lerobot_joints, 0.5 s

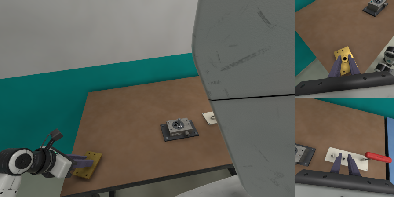R joints 62 66 -53 113 -116 82 41, 535 -334 94, 50 1 -86, 1 -100 0, 24. L joints 10 58 5 113 78 -85 158, 465 332 42, 39 -38 -84, -69 -72 0, 27. Torso joints 255. Base. Camera 76 136 586, 78 -15 -61, -24 -97 -8
{"right_j1.pos": 62.0, "right_j2.pos": 66.4, "right_j3.pos": -52.9, "right_j4.pos": 113.4, "right_j5.pos": -115.6, "right_j6.pos": 81.6, "right_j7.pos": 40.8, "right_grip.pos": 19, "left_j1.pos": 9.5, "left_j2.pos": 57.6, "left_j3.pos": 4.6, "left_j4.pos": 113.4, "left_j5.pos": 77.8, "left_j6.pos": -84.5, "left_j7.pos": 157.6, "left_grip.pos": 21, "t1.pos": 254.7, "forward.pos": 0.0, "left.pos": 0.0, "turn_left.pos": 0.0}

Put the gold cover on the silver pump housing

{"right_j1.pos": 62.1, "right_j2.pos": 66.4, "right_j3.pos": -52.9, "right_j4.pos": 113.4, "right_j5.pos": -115.7, "right_j6.pos": 81.6, "right_j7.pos": 40.8, "right_grip.pos": 19, "left_j1.pos": 24.0, "left_j2.pos": 58.9, "left_j3.pos": -1.4, "left_j4.pos": 113.6, "left_j5.pos": 82.8, "left_j6.pos": -92.0, "left_j7.pos": 161.5, "left_grip.pos": 0, "t1.pos": 254.8, "forward.pos": -0.1, "left.pos": 0.0, "turn_left.pos": 0.0}
